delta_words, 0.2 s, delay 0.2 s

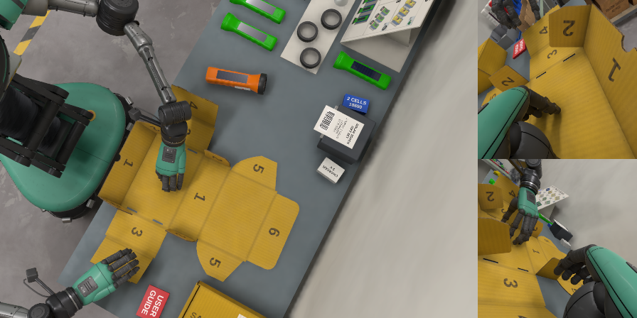R -300 1257 -47, 40 87 29, 69 -49 53, 72, tips 10 -1 124, 21 85 125, 4 86 125, -12 86 122, -27 88 109. L -189 1323 209, 1 100 -1, 23 1 97, 83, tips 14 1 126, 20 -91 128, 4 -103 125, -13 -102 122, -28 -99 105. Base. Camera 1339, 0 99 17, 100 0 0

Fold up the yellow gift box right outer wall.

R right 14 up 33 away 26 tipaway 2 tipright 1 close 20t512521500i500500500m500500500r500500500 L right 1 down 18 away 4 tipaway 1 tipleft 1 close 15t501495501i500496499m500502501r500500500l500499500 B500500501
